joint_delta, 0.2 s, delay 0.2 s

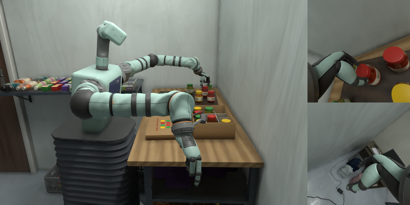R joints 74 91 -64 81 94 -99 113, 531 -583 143, 0 0 -100, 33 -94 -1, 38, tips 12 5 104, 13 73 105, 5 37 62. L joints 73 86 -68 72 90 -67 68, 592 566 103, 0 0 -100, -80 -60 0, 23, tips 13 -14 104, 13 -64 105, 5 -37 58. Torso joints 211. Base. Camera 543 -1170 546, -18 93 -31, 98 17 -4

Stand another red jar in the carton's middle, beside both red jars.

R500500500499500501499501t500500500i500499500m500500500 L592514520511560365521485t502480496i502519496m500500497 B500500500
